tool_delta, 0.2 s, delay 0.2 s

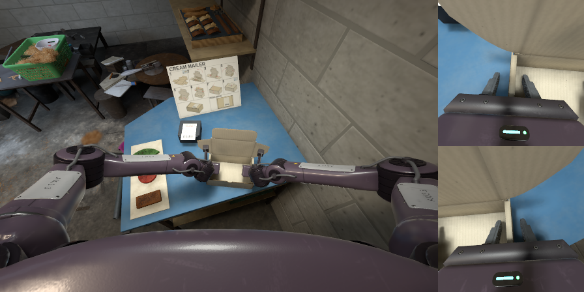R 163 733 353, 5 84 54, 99 1 -11, 40. L -48 733 375, 5 83 55, 99 1 -10, 49. Base. Head 0 56. Camera 763, 0 83 56, 100 0 0

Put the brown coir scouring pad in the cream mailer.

R512501423504464491500 L507486427498466504532 B500500500 E499500
